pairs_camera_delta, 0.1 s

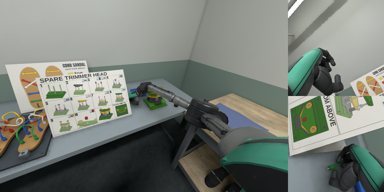R -87 63 750, 2 71 71, -94 -22 24, 12, tips 17 28 106, 17 66 108, 6 44 74, -10 40 66, -22 39 59. L -391 -226 73, -37 15 92, 25 97 -6, 15, tips 17 -26 106, 17 -68 108, 7 -43 74, -10 -40 66, -21 -39 59. Base. Head -27 28. Camera 472, 5 -83 -55

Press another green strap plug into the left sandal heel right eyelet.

R: position x=-1 y=+3 z=+1 grip=-1 thumb thumb_x=+1 thumb_y=+0 thumb_z=+0 index index_x=+0 index_y=+0 index_z=+0 middle middle_x=+0 middle_y=-1 middle_z=+0 ring ring_x=+0 ring_y=+0 ring_z=-1 little little_x=+0 little_y=+0 little_z=+0 | L: position x=+0 y=+0 z=+0 grip=-1 thumb thumb_x=+0 thumb_y=+0 thumb_z=+0 index index_x=+0 index_y=+0 index_z=+0 middle middle_x=+0 middle_y=+0 middle_z=+0 ring ring_x=+0 ring_y=+0 ring_z=+0 little little_x=+1 little_y=+0 little_z=+0 | base forward=+0 left=+0 turn_left=+0.0
